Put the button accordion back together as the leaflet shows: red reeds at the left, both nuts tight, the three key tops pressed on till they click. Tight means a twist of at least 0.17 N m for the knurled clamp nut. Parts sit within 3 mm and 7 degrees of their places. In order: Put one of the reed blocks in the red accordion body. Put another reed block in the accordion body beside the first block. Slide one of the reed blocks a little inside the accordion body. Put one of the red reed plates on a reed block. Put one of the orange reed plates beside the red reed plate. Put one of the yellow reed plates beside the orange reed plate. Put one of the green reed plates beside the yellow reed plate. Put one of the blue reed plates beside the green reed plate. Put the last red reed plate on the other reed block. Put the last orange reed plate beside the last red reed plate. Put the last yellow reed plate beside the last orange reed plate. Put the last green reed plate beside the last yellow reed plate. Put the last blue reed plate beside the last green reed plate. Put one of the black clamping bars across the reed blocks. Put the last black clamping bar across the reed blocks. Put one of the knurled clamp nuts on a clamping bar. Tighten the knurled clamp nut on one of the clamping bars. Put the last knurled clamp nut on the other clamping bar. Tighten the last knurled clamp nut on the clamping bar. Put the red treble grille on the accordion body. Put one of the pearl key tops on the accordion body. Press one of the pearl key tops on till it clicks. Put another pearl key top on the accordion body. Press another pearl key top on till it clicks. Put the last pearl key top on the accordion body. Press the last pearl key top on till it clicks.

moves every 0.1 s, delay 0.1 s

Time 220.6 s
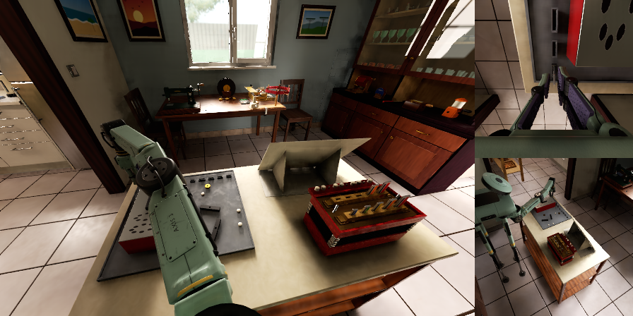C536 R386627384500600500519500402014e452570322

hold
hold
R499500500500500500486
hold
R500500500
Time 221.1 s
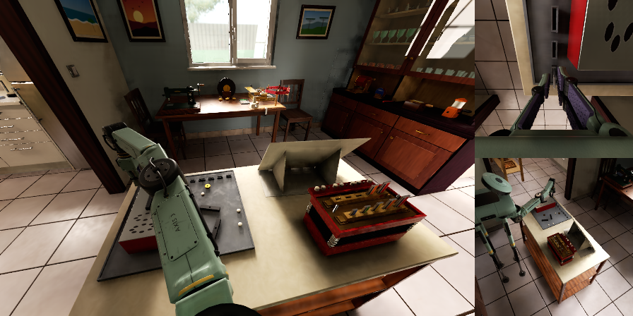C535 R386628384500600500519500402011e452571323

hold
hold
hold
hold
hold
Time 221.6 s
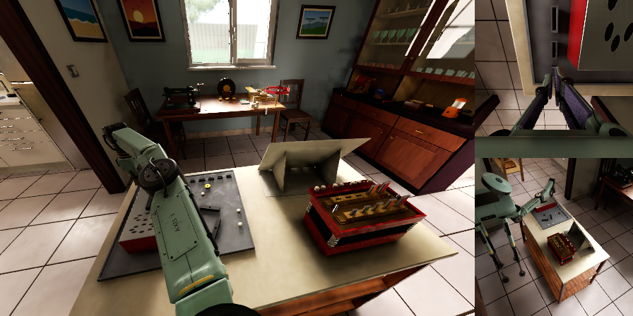C535 R386628384500600500519500402003e452571323

hold
hold
R501481500
R504461500
R516448499
R531450497
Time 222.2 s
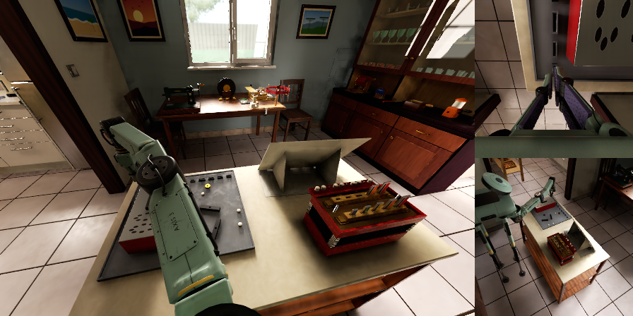C536 R387620384500600500519500402003e452568322

R549461497
R561476495e576472516
R567486494
R568491493
R569494492
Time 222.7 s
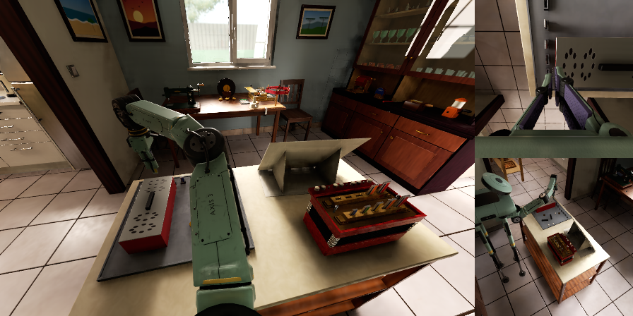C536 R411603382500600501519501402003e484552329

R568494492
R568494491
R567494490e561503487
R566494490e558508485
R568494490e555504480
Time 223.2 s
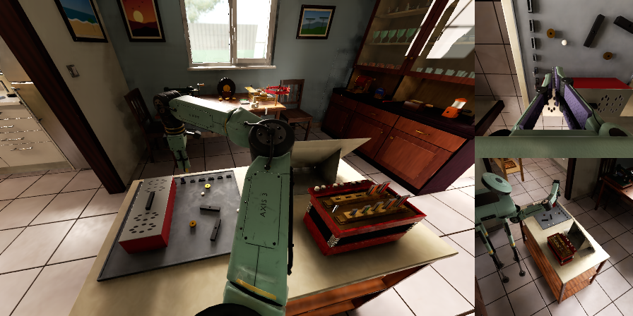C535 R447599378500600501519501402003e520547324

R567494489
R567494488
R567494488
R566494488
R567494487
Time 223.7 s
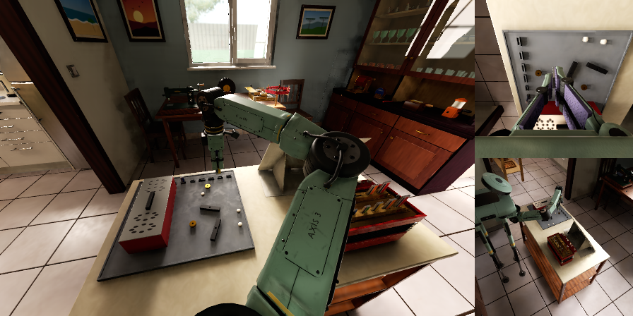C536 R483595372500600501519501402003e548548310

R566494486
R565494485499501500500e533506464
R567494485
R566494485
R566493484e521498461
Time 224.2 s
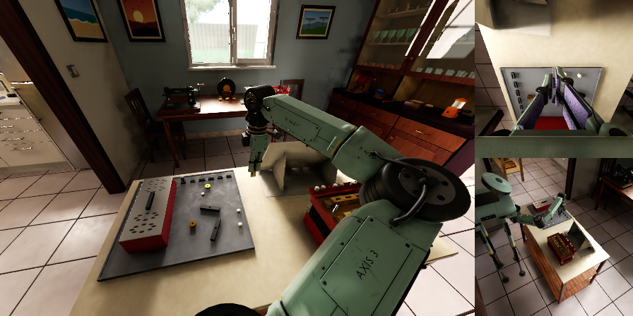C536 R517592364499600500518500402003e566550290

R565493483e517497462
R565493483
R564494483
R563494482
R565493481
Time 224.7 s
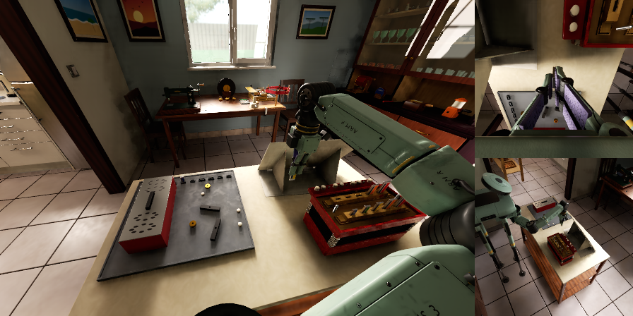C535 R552588355499600500518500402003e576550271

R565493481
R563493481
R563494480
R555499482
R547504484
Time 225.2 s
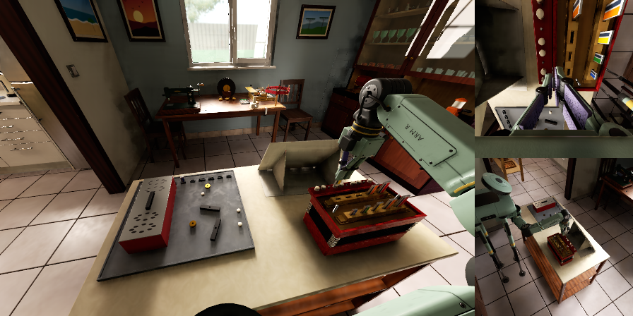C535 R586585345499600500518500402003e579551259

R531510490
R517514494
R506510499
hold
hold
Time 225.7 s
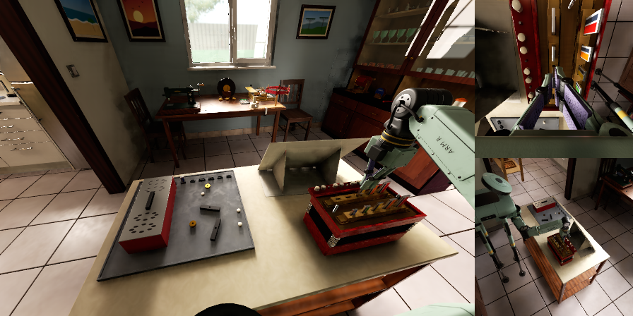C536 R601589339500600500518500402003e581554255

hold
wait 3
R500502500
R501504500
R501506500
R500506500
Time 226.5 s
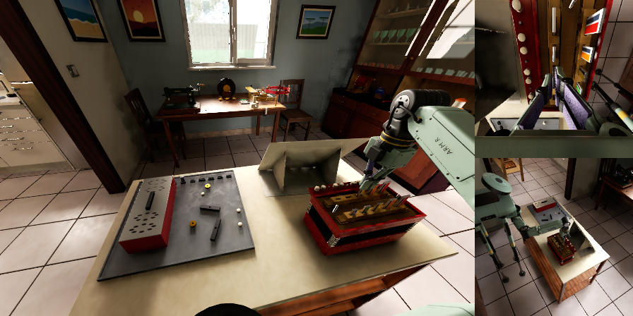C535 R601590340500600500518500402003e581555255

R500506500
R500505500
R500506500
R500506500
R500506500
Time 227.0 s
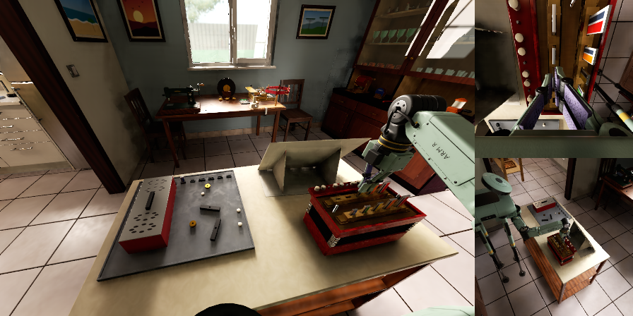C535 R601593339500600500518500402003e581556255

R500505500
R500504500
hold
hold
hold
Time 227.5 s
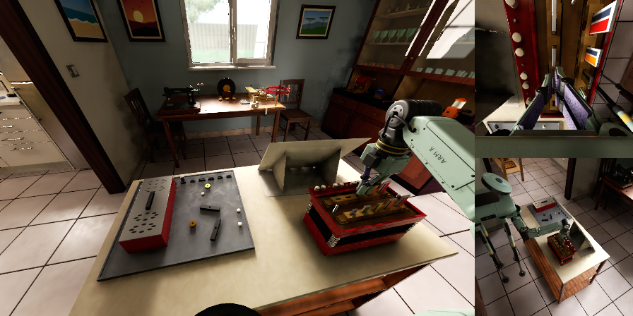C536 R601595340500600500518500402003e582557254

R500500500500500500514
R501500500500501500506
hold
R500499500
hold
hold
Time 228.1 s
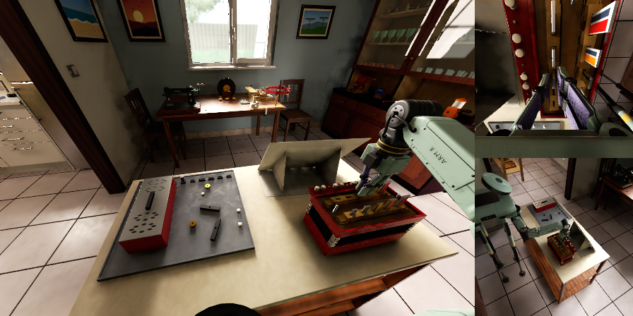C536 R601595340500600500517500402012e582557254

hold
R500486500
R496472501500500500503
R480471506500499500503
R463482511500499500503e496492508
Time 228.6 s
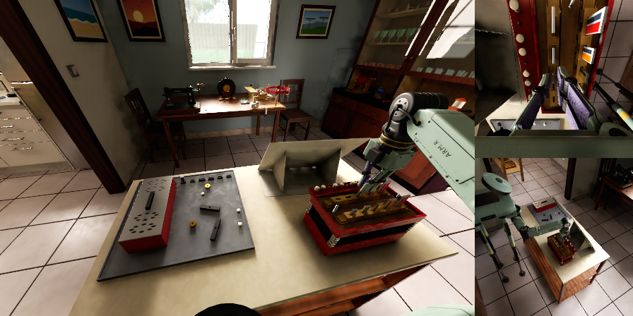C536 R601589340500600500517500401012e581554255

R449495515500500500496e498497508
R440503517e498499511
R437507517500500500500
R435508518
R435508518
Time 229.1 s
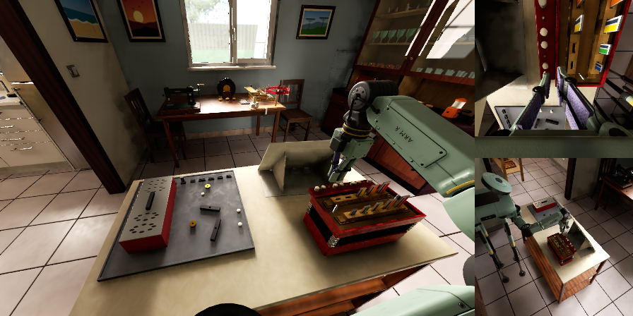C535 R575586347500600500518500402011e579552261

R437508518
R437508518
R436508518
R435508518
R437508517
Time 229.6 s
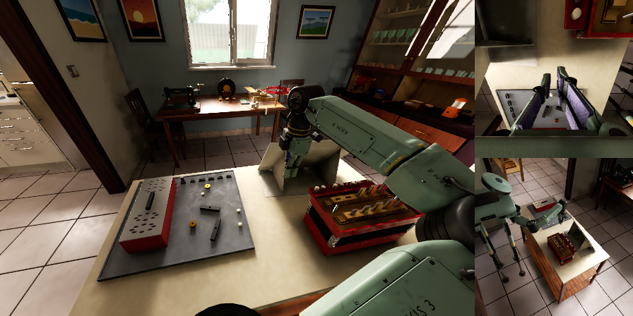C535 R540591357501600500518500402011e574549276

R437508518e479499538
R437508518500499501500e476501539
R437510518e472500539
R438511517e469500538
R437512517e466502538
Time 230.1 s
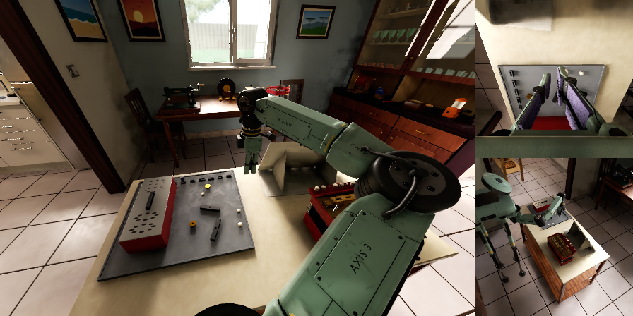C536 R507595366500600499519499402011e561547296

R437513518e462503537
R438513518e459504535
R436513518e455505534
R436513518e453508532
R438514517
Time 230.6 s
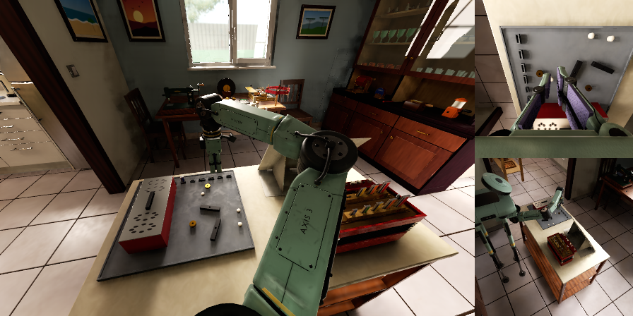C535 R473602376500600499519499402011e540549316

R439514517
R438513518
R439513518
R439514518
R445518516
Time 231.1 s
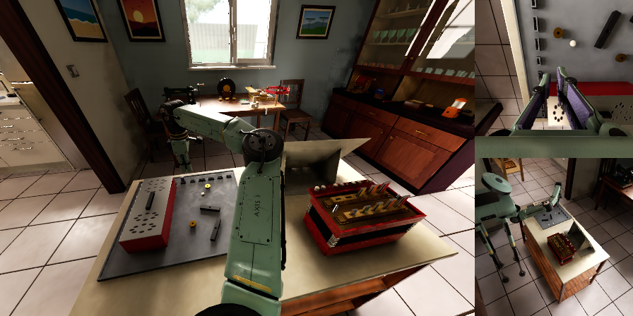C535 R440609385500600499519499402011e510554329

R456521513501499500500
R472521509
R488518505
R497511503
hold
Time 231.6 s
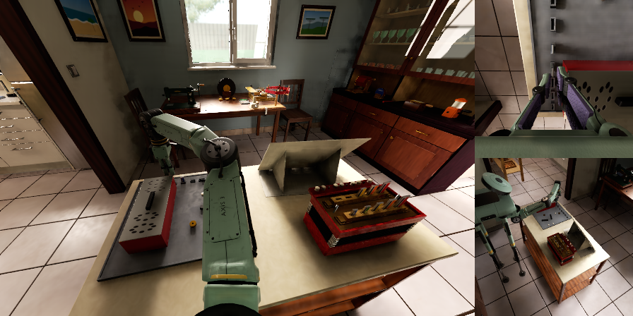C536 R420619391501600499519499402011e488562332

hold
R501500500
hold
hold
hold
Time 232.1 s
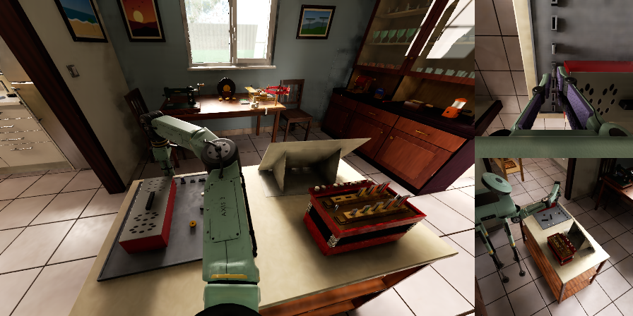C536 R420620391500600500519500402011e489563332

R500511500
R500522500
R500525500
R500519500
R500510500
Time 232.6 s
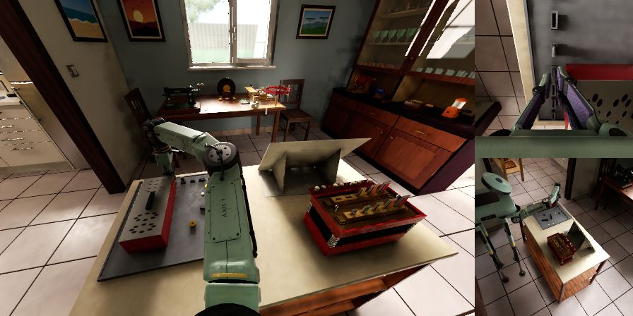C536 R420628391500600499519499402011e489566333

hold
hold
R500500500500501500489
hold
hold
hold
